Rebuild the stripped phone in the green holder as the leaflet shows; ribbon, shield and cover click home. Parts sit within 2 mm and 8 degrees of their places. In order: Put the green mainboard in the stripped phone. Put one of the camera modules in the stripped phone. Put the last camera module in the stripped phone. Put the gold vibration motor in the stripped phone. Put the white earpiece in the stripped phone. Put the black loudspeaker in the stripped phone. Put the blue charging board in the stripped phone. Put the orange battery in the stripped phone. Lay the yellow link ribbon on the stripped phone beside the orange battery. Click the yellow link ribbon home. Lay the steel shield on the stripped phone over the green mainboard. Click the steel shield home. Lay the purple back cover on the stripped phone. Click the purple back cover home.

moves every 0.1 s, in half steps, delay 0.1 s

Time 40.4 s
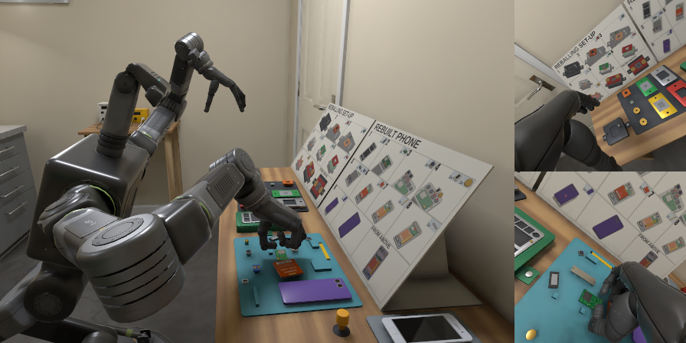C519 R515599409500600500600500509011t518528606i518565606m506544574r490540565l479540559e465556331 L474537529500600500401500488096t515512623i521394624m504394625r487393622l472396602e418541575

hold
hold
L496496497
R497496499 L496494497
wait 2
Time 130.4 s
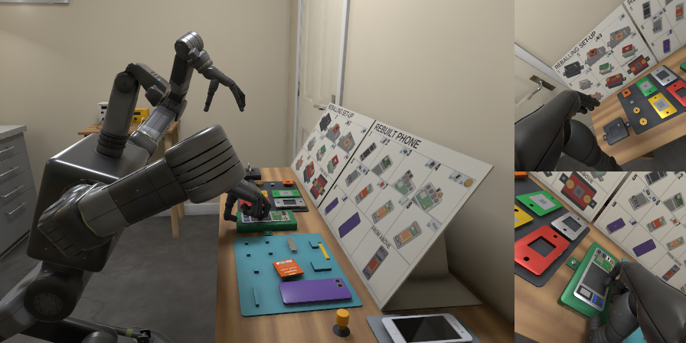C519 R495599445502600499600498507033t515514609i515581610m507544573r490541564l479539559e482536367 L474537529500600500401500487096t515512623i521394624m504394625r487393622l472396602e418541575

Rl500500501
R497490499m500500501r500500501
R498478496501500502500
R501468493501508502500
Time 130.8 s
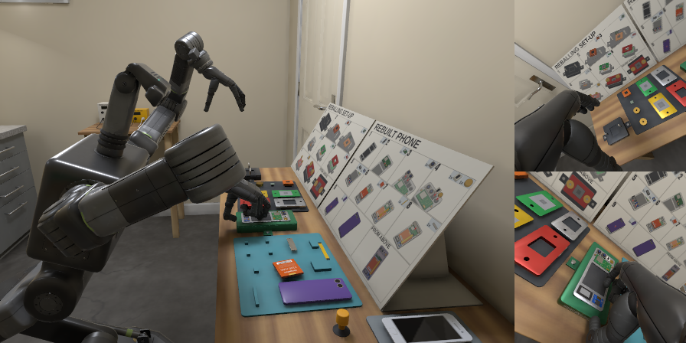C519 R494599445502600499600498507033t515514610i515580610m507544574r490540566l478539560e481536367 L474537529500600500401500487096t515512623i521394624m504394625r487393622l472396602e418541575

R506464481501528502500
R511468471501548502500e488472511
R515482460501564502500e490474519
R518494454500574500500
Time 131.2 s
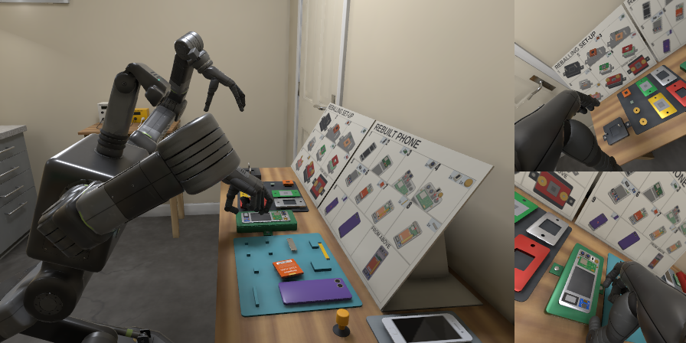C519 R496593441500600500599500485033t515514610i515580610m507544574r490540566l478539560e479532367 L474537529500600500401500487096t515512623i521394624m504394625r487393622l472396602e418541575

R519500451500580500500
R521498450500582500500e501490522
R519498451498580501500e490474524
R519496451497580499500e489474522
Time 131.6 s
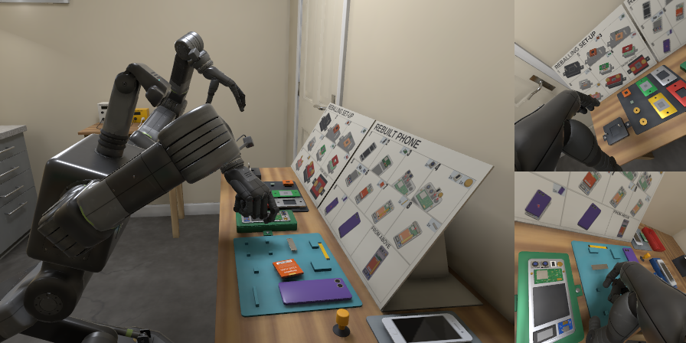C519 R501593432500600501576501435033t515514610i515580610m507544574r490540566l478539560e479529371 L474537529500600500401500487096t515512623i521394624m504394625r487393622l472396602e418541575

R519496451499582498500e495486516
R518500449500582500500e498492513
R520500448500580500500e493486513
R521498450500580500500e498494508
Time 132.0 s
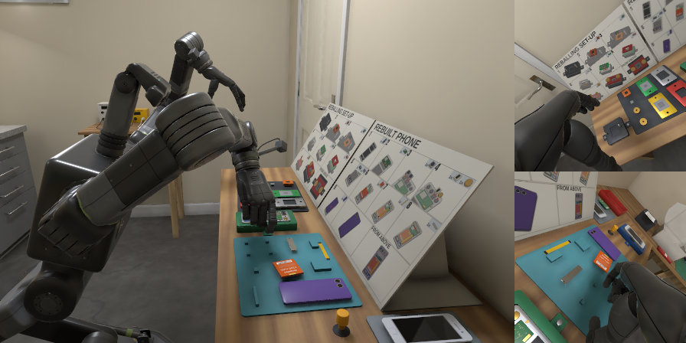C519 R505593422500600500529500404033t515514610i515580610m507544574r490540566l478539560e477525374 L474537529500600500401500487096t515512623i521394624m504394625r487393622l472396602e418541575

R519496451500580500500e504506500
R519498451500580500500e510516492
R519498451500580500500e507514487
R519500451500580500500
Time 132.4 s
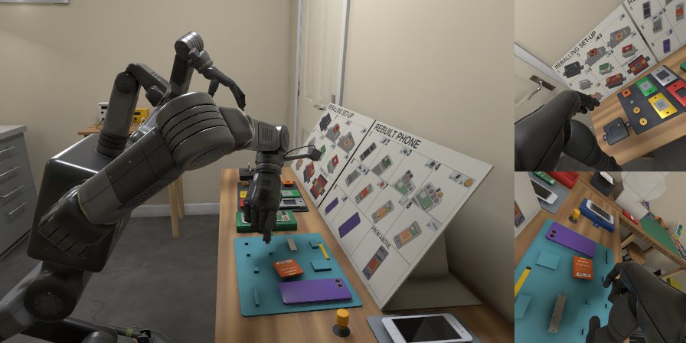C519 R509592413500600500474500403033t515514610i515580610m507544574r490540566l478539560e477525374 L474537529500600500401500487096t515512623i521394624m504394625r487393622l472396602e418541575

R520498448500580500500
R518500449500578500500
R518498449500580500500
R518504454500576500500
